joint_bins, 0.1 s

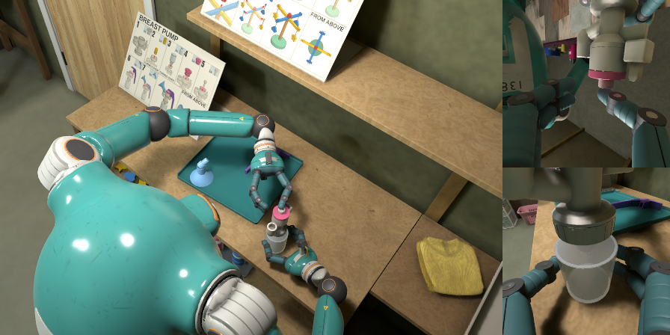R joints 5 39 -16 111 -81 50 -161, 362 -107 43, 28 91 -31, 96 -29 0, 55, tips 0 -36 145, 12 36 146, -12 37 146. L joints 68 28 -55 75 -40 82 2, 354 -81 199, -69 -70 -20, 71 -70 0, 26, tips 0 23 146, 12 -21 147, -12 -21 147. Torso joints 474. Base. Camera -212 -392 1176, 51 35 -79, 62 -78 6

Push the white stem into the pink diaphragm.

128 128 128 128 128 128 128 81 128 128 128 128 128 128 128 128 128 128 128 128 128 128 128 128 54 128 128 128 128 128 128 128 128 128 128 128 128 128
